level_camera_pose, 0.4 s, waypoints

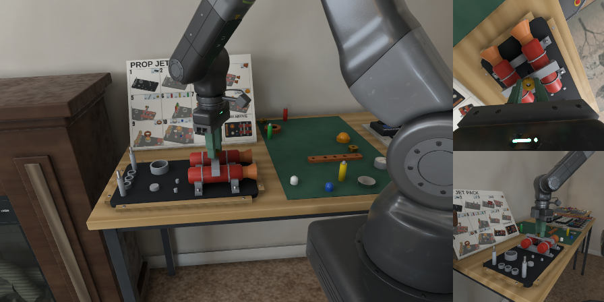R -46 343 679, 0 100 0, -41 0 -91, 24. Camera 1229, -2 45 89, 100 4 0
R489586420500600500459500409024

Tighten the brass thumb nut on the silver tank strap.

R489586420500600500455500411039
